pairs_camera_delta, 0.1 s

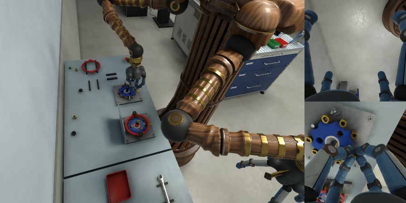R -117 -108 1176, -9 64 77, 96 25 -9, 9, tips 0 -14 178, 15 -1 178, 1 15 179, -14 0 178. L 448 309 650, -9 64 76, -85 -45 28, 195, tips 0 110 179, 110 0 179, 0 -110 179, -110 0 179. Base. Camera 1763, 9 -64 -77

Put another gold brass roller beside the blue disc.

R: position x=+0 y=+5 z=+7 rotation rx=+0.2 ry=-0.9 rz=-1.2 grip=-9 thumb thumb_x=+0 thumb_y=+13 thumb_z=-7 index index_x=-18 index_y=+3 index_z=-11 middle middle_x=-2 middle_y=-19 middle_z=-11 ring ring_x=+16 ring_y=-2 ring_z=-10 | L: position x=+0 y=+0 z=+0 | base forward=+0 left=+0 turn_left=+0.0
